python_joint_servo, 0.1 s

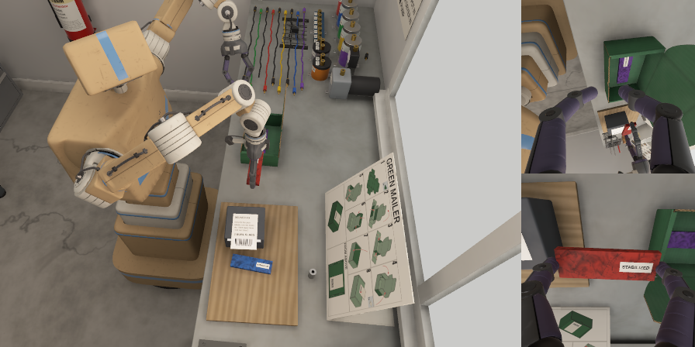R joints 135 -3 -121 74 -71 48 76, 434 -89 151, 0 0 -100, 3 100 0, 119, tips 0 -69 146, 0 67 146. L joints 143 63 -104 128 -68 33 -13, 344 247 183, 20 -42 -88, 98 3 21, 25, tips 0 21 146, 0 -21 146. Torso joints 364. Base. Camera 494 -727 1101, -4 54 -84, 100 9 2
right.servo_j([2.363, -0.057, -2.103, 1.288, -1.233, 0.840, 1.322])
right.gripper.move(0.119)
right.move_thumb(0.000, -0.069, 0.146)
right.move_index(0.000, 0.067, 0.146)
left.servo_j([2.500, 1.095, -1.823, 2.234, -1.191, 0.578, -0.230])
left.gripper.move(0.025)
left.move_thumb(0.000, 0.021, 0.146)
left.move_index(0.000, -0.021, 0.146)
torso.move(0.364)
base.move(0.000, 0.000, 0.000)

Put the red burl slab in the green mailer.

right.servo_j([2.364, -0.063, -2.104, 1.284, -1.234, 0.843, 1.322])
right.gripper.move(0.104)
right.move_thumb(0.000, -0.052, 0.149)
right.move_index(0.000, 0.040, 0.149)
left.servo_j([2.500, 1.100, -1.824, 2.235, -1.193, 0.578, -0.234])
left.gripper.move(0.026)
left.move_thumb(0.000, 0.022, 0.146)
left.move_index(0.000, -0.021, 0.147)
base.move(0.000, 0.008, 0.000)
